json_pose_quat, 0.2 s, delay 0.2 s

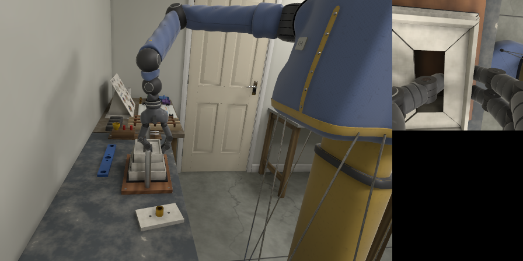R 597 -260 121, -10 0 -99, -99 2 10, 28, tips 0 -26 175, 15 25 178, -15 25 178. Camera 671 725 551, -22 -92 -33, -97 20 9
{"arm": {"position": [0.597, -0.260, 0.121], "rotation": [0.036, 0.700, -0.713, -0.038], "gripper": 0.028, "thumb": [0.000, -0.026, 0.175], "index": [0.015, 0.025, 0.178], "middle": [-0.015, 0.025, 0.178]}}

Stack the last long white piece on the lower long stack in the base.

{"arm": {"position": [0.597, -0.260, 0.122], "rotation": [0.037, 0.700, -0.713, -0.037], "gripper": 0.037, "thumb": [0.000, -0.031, 0.176], "index": [0.015, 0.030, 0.178], "middle": [-0.015, 0.030, 0.178]}}
